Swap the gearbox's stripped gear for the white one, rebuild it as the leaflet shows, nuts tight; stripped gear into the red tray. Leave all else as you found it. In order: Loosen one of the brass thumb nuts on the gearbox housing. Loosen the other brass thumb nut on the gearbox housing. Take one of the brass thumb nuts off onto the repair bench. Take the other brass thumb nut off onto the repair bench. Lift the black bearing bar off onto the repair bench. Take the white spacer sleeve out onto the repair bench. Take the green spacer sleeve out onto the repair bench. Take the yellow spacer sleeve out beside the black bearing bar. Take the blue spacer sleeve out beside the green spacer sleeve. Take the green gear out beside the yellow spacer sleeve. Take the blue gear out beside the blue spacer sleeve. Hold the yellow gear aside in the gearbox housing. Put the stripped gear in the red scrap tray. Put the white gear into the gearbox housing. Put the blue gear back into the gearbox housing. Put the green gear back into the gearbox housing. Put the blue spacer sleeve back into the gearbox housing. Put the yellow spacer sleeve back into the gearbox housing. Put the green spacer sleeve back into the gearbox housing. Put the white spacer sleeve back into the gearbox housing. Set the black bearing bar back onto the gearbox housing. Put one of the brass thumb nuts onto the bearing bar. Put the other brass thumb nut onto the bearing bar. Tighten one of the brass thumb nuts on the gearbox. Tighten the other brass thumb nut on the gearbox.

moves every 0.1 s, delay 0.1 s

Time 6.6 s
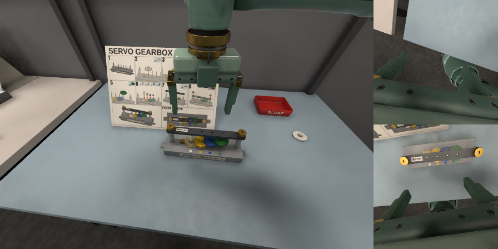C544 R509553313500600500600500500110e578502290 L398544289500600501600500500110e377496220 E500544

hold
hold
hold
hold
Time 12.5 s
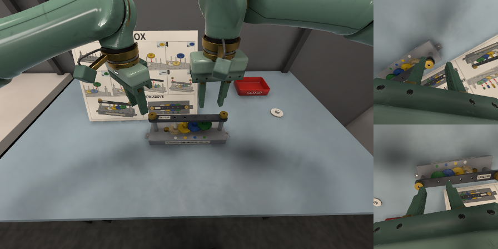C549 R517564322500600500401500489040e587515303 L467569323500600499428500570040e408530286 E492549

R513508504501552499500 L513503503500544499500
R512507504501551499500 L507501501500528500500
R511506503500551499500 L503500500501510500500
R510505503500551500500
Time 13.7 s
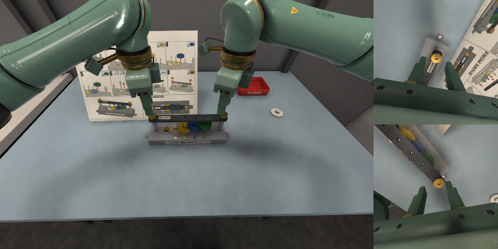C549 R528570326500600500548500587040e595530303 L473570325500600500481500598040e415538289 E492549

hold
R500499500
hold
L500499499
hold
L499499499
hold
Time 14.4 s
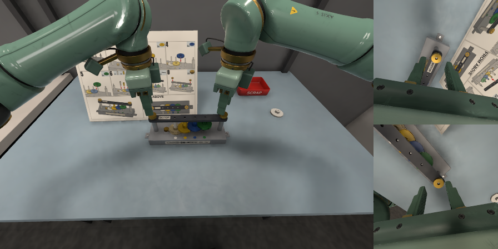C549 R528570326500600500549500587040e595530303 L473570325500600500480500598040e415538289 E492549

L500499499
hold
R501501499 L501501499
R502505500 L501505500
R503509501 L501510500499500500500
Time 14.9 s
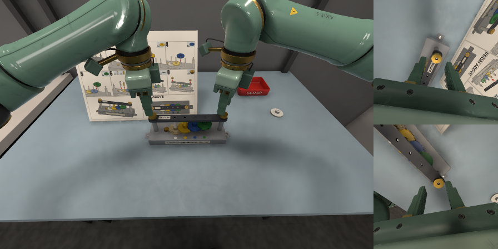C549 R528571326500600500549500587040e595530303 L473571325500600500480500598040e415538289 E492549

R503511501501500500500 L501513501
R503512501 L501513501
R502513501 L501513500
R502512500 L501512500
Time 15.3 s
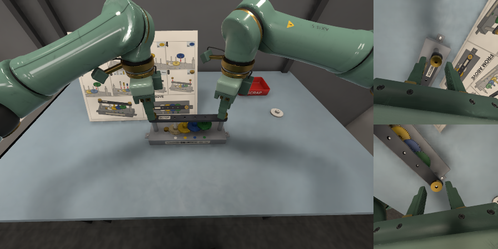C549 R529576327500600501549499587040e596533303 L473576326500600499480501598040e415542289 E492549

R501509499 L501509500
R500505499 L501505500
hold
hold
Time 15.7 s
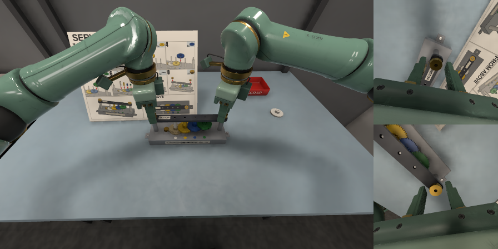C549 R529579327500600501549499587040e597535303 L474580326500600499480501598040e415545289 E492549

R500499500500500500460 L500500499500500500460
hold
hold
hold
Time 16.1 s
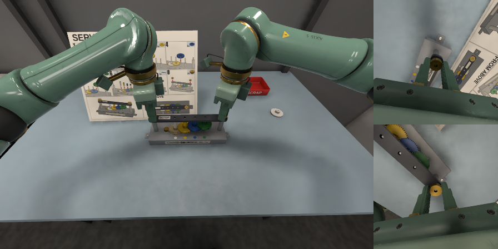C549 R529579327500600501549500587024e597535303 L474580326500600499480501598023e415546289 E492549

R501500499500496500500 L500499499500496500500
R501500499500477500500 L500499499500477500500
R501500499500457500500 L500499499500457500500
R500500500500447500500 L500499499500446500500
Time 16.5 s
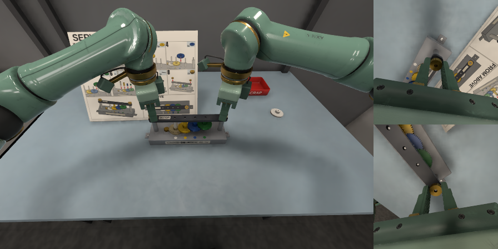C549 R530579327500600501528499596024e597534303 L474580326500600499459501591023e415544289 E492549

R500500500500444500500 L499500499499444501500
R500500500500444500500 L500500499499444501500
R501500500500444500500 L500500498499444501500
R501499500500445500500 L500500498500444500500
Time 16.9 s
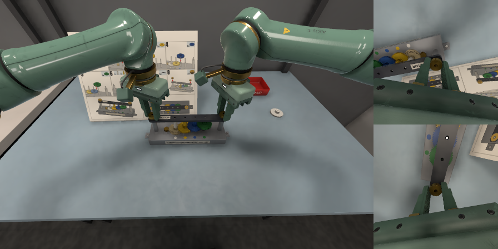C549 R529579327500600501448499586024e597530302 L474580326500600499405500532023e413536289 E492549

R501499500500445500500 L500500498500444500500
R500499500500444500500 L500500498500443501500
R500499500500444500500 L500500498499443501500
R500499500500444500500 L500500498499444500500
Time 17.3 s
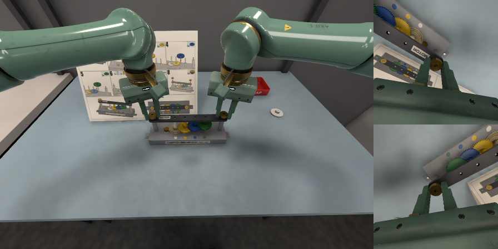C549 R529579327500600501405499530024e597526302 L473580326500600500408500461023e413527288 E492549

R500499500500445500500 L500500498499444500500
R500499500500445500500 L500500498499444501500
R500499500500444500500 L500500498499444501500
R500499500500444500500 L500501499499444501500
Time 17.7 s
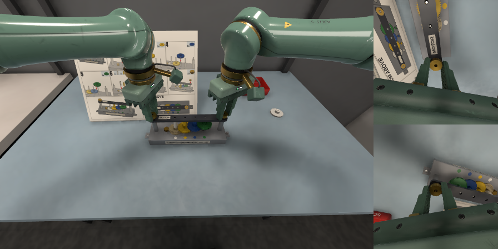C549 R529579327500600501419500442024e597523301 L473580326500600500476500403023e414519286 E492549

R500499500500444500500 L500501499499444501500
R500499500500444500500 L500501499500444501500e510477495
R500499500500444500500 L500501499500444501500
R500499500500445500500 L500501499500445501500
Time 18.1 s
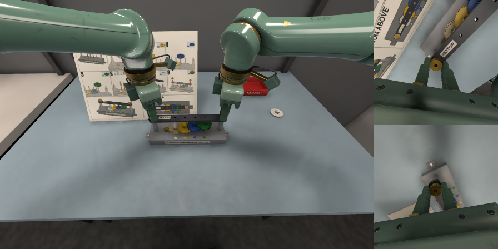C549 R529580327500600501488501401024e597521301 L473580326500600500556500417023e417511285 E492549

R500499500500444500500 L500501499500444501500e509486496
R500499500500445500500 L499501500500445501500e502497499
R500499500500445500500 L499501500500445501500e499501500
R500499500500444500500 L499501500501444501500e500500500
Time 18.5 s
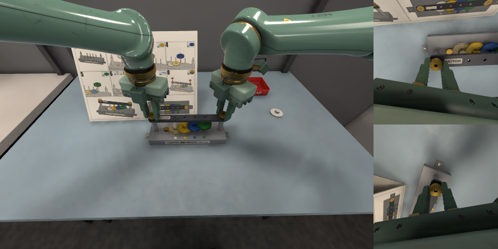C549 R529580327499600501565501424024e596518300 L474580326500600499599499484023e420505283 E492549

R500499500500444500500 L499501500501444501500e502497499
R500499500500444500500 L499501500500445501500e501498499
R500499500500448500500 L499501500500448501500e500502501
R500499500500467500500 L498501500500467501500
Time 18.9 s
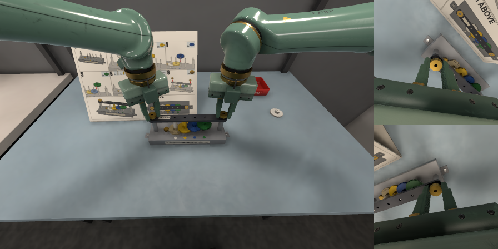C549 R529579327499600501600501496024e596515300 L474580326501600499579500562023e420504283 E492549

L498501500500488501500
hold
hold
R501499500500500500513 L498501500500501501514
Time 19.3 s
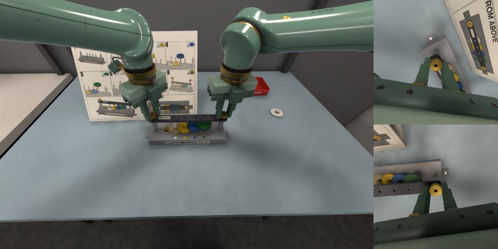C549 R529579327499600501599501516024e595515299 L474580326501600499564500576023e420504283 E492549

hold
hold
L500499499
R500500499500504500500 L500499499500504500500
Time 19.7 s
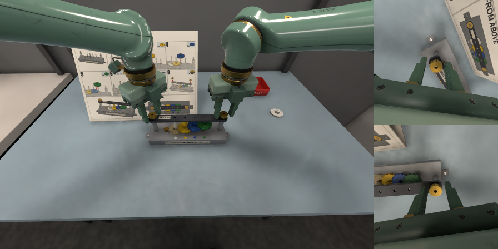C549 R529579327499600501599500516037e596515299 L473580326500600499565500576037e420504283 E492549

R499500499500523500500 L500499499500523500500
R499500499500544500500 L500499499500544500500
R500500499500554500500 L500500500500554499500
R500499499500555500500 L501500500500555499500
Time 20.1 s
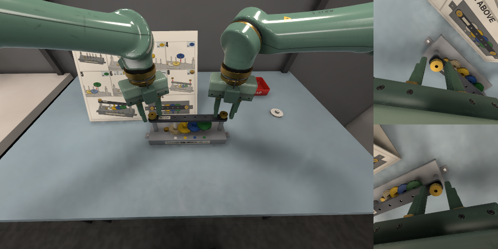C549 R529580327499600501596501473037e596516299 L473580326500600499591500541037e418508284 E492549

R500499499500556500500 L500499500500555499500
R500500500500556500500 L500499499500555500500
R500500500500556500500e502503500 L500500499500556500500
R500499499500556500500 L501500500500556500500
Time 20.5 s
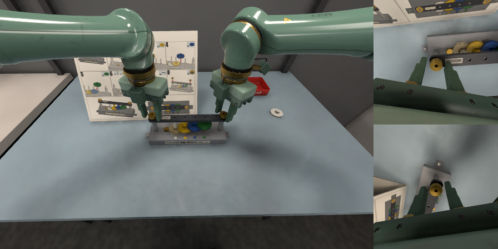C549 R529579327500600500545501411037e596518300 L473580326501600499592499462037e414517286 E492549

R500499499500555500500 L501500500500555500500
R500500499500555500500 L500500499500555499500
R500500500500556500500 L500500499500555499500
R500500499500556500500 L500499499501556500500
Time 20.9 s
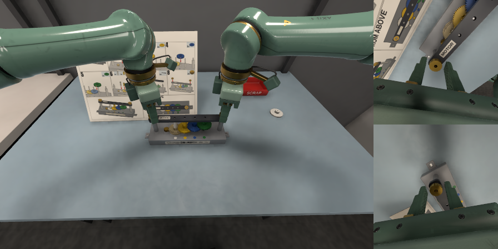C549 R529580327499600500465500406037e597520300 L473580326501600499534499406037e413526287 E492549

R500499499501555500500 L500499500501556500500
R500499499500555500500 L500500500500555500500
R500500499500556500500 L501500499500555500500
R500500500500556500500 L501500499500556500500
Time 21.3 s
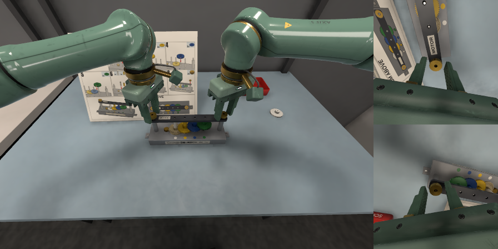C549 R529580327499600501407499463037e597523301 L473580326501600499454499411037e413534288 E492549

R500499499500555500500 L500499499501555500500
R500500499500555500500 L500499500501555500500e504522501
R500500499500555499500 L500500500500555500500
R500500500500556500500 L501500499500556500500
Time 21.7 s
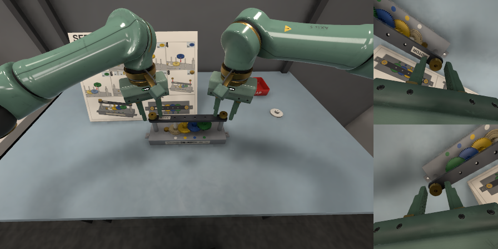C549 R529580327499600501406499533037e598527302 L473580326500600500407500464037e414542289 E492549

R500499500500556500500 L500499499500555499500e503512501
R500500499500556500500e500506501 L500499499500555500500e501505500
R500500499500555500500 L500500500500555500500e501502500
R500499499500555500500 L501500499500556500500e501500500
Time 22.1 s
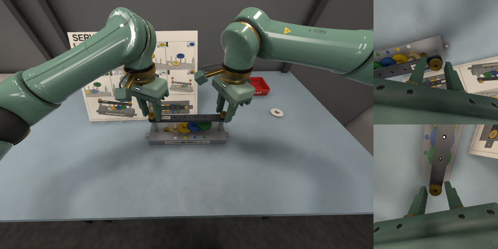C549 R529579327500600501461499592037e597530302 L473580326500600499410501544037e416547289 E492549

R500499499500556500500 L501500499500556500500e500499500
R500500499500552500500 L500499500501552499500
R500500499500533500500 L500499500500532499500e501504500
L500500499500512500500
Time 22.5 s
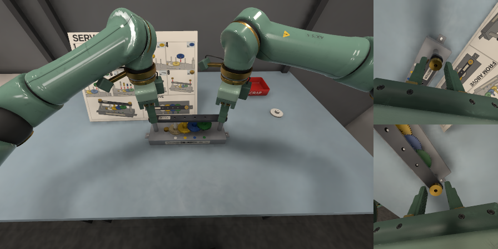C549 R529580327500600501539499592037e597534303 L473580326500600499470501595037e416548289 E492549

hold
hold
hold
R500499499500500500463 L500499500500499500463
hold
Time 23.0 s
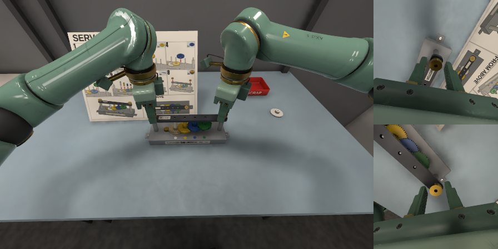C549 R529580327500600501549499587037e597535303 L473580326500600499481501598037e416548289 E492549

L500499499500500500500
R500500499
R500500499500496500500 L500499499500496500500
R500500499500477500500 L500499499500477500500
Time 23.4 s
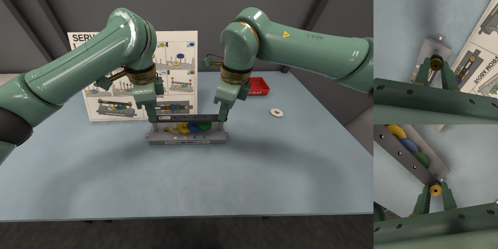C549 R529579327500600501549499587023e597535303 L474580326500600499480501598024e416548289 E492549

R500500499500456500500 L500499499500457500500
R500500499500446500500 L500499499500447500500
R500499499500445500500 L500499499500444501500
R500499499500445500500 L500499499499443501500
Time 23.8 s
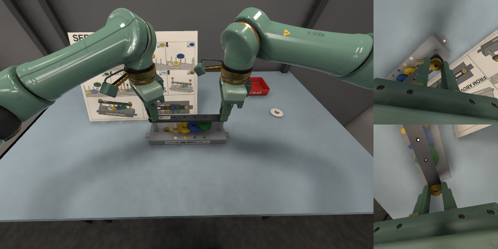C549 R529579327499600501497499600023e597532302 L474580326501600499434501575024e414543289 E492549

R500499499500444500500 L500499499500444501500
R500499499500444500500 L500499499500445501500
R500499499500444500500 L501499499500445500500
R500499499500444500500 L501499499500444500500
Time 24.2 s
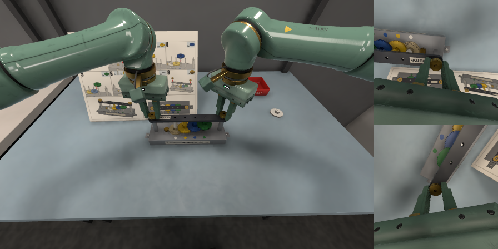C549 R529579327499600501425499566023e598528302 L473580326501600500400501501024e413533288 E492549

R500499499500445500500 L501499499499444500500
R500499499500445500500 L501499499499445500500
R500499499500444500500 L501500499499444501500
R500499499500444500500 L501500499500444501500
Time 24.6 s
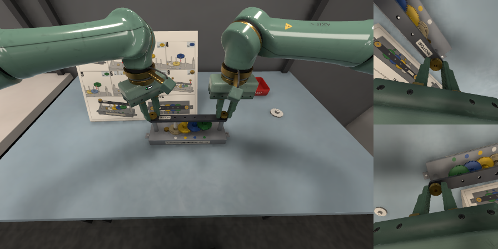C549 R529579327499600501401499489023e598525301 L473580326501600500432500427024e413525287 E492549

R500499499500444500500 L501500499500445501500
R500499499500444500500 L501500499500445500500
R500499499500445500500 L501500499500445500500
R500499500501444500500 L501500499499444500500
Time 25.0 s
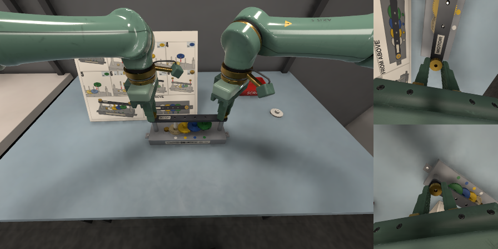C549 R529579327499600500441500419023e597521301 L473580326501600500507500400024e415517286 E492549

R500499500501444500500 L501500500499444500500
R500499500500444500500 L501500500500444500500
R500499500500444500500 L501500500500445500500
R500499500500444500500 L501500500500445500500
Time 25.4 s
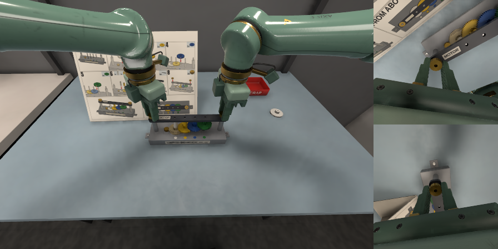C549 R529579327499600500519501402023e596519300 L474580326501600500579499438024e418509284 E492549

R500499500500445500500 L501500500500444501500e505493498
R500499500500445500500 L500500500500444501500e503498500
R500499500500444500500 L500500500500445500500e500500500
R501499500500444500500 L500500500500445500500e502500501
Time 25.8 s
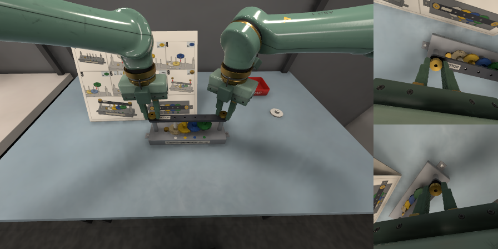C549 R529579327500600500585501447023e596516300 L474579326501600500599499516024e420504283 E492549

R501499500500448500500 L500500500500448500500e500500500
R501499500500467500500 L500500500500467500500e498503501
L500500500500488500500
hold
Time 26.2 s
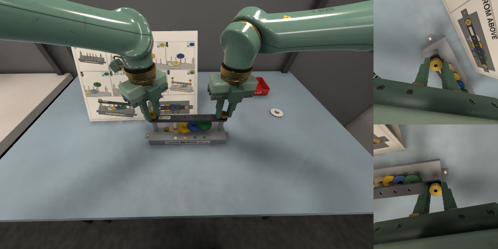C549 R529579327500600501599500514023e595514299 L474579326501600500566499575024e420504283 E492549

hold
R500499500500500500513 L499500500500500500513
hold
hold
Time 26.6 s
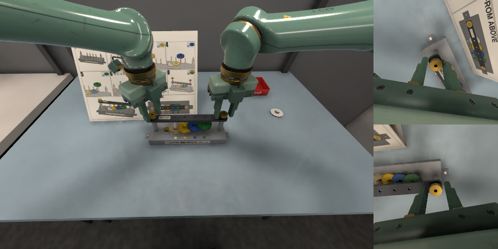C549 R529579327500600501599500516036e595514299 L474579326501600500565499576037e420504283 E492549

hold
R500500499500504500500 L501499499500504500500
R500500499500523500500 L501499499500523500500
R500500499500544500500 L500500499500544500500
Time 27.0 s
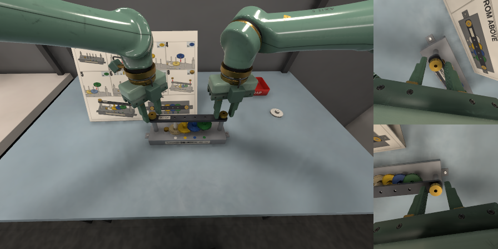C549 R529579327500600500600500510036e595514299 L474579326501600500569500572037e420505283 E492549

R500500499500554500500 L500500500500554500500
R500499499501556500500e502503500 L500500500500556500500
R501499500501556500500 L500499499500555500500
R500499500500555500500 L500499499500555500500
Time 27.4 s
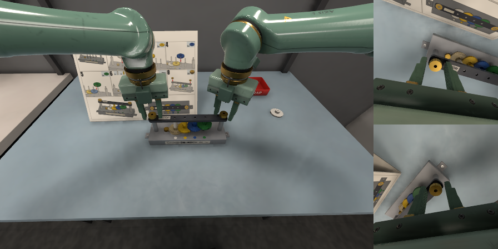C549 R529579327500600501577501436036e596516300 L474580326501600499600499502037e416513285 E492549

R500500499500555501500 L500500499500555499500
R500500499500555500500 L500500500500555500500
R500500499500556500500 L501500499500556500500
R500499499500556500500 L501500499500556500500
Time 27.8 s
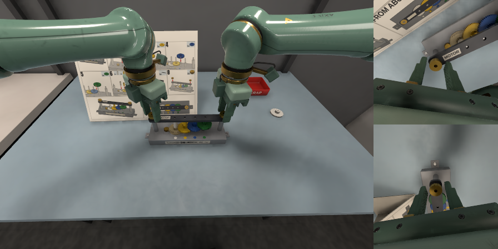C549 R529579327500600500505500400036e597519300 L474579326500600499569499428037e414521287 E492549

R500499500500555500500 L500500500500555500500
R500500499500556500500 L500499500500555500500
R500500499500556500500e499503501 L500500499500555499500
R500500499500556500500 L500500499500556499500
